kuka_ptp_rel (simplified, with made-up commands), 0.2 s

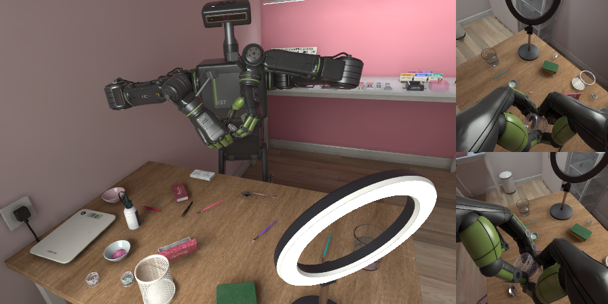R joints 95 30 -84 92 110 -67 43, 444 14 276, -55 31 -78, 77 54 -34, 1, tips 18 31 123, 18 48 124, 6 46 60, -10 43 56, -22 42 51. L joints 100 33 -76 116 -100 92 -37, 447 26 317, 8 -64 -76, -65 -62 45, 21, tips 14 -28 124, 24 -64 125, 7 -64 125, -10 -43 56, -22 -42 51. Torso joints 373. Base. Camera 1202 111 621, -89 -12 -45, -10 99 -8

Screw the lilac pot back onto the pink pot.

R: GRIP(0.0)
R: SET_thumb({thumb_x 0.0, thumb_y -1.4, thumb_z 1.0})
R: SET_index({index_x 0.0, index_y 0.9, index_z 0.8})
L: PTP_REL {A1 1.31, A2 -3.07, A3 -0.53, A4 -4.48, A5 3.54, A6 3.87, A7 1.55}
L: GRIP(6.2)
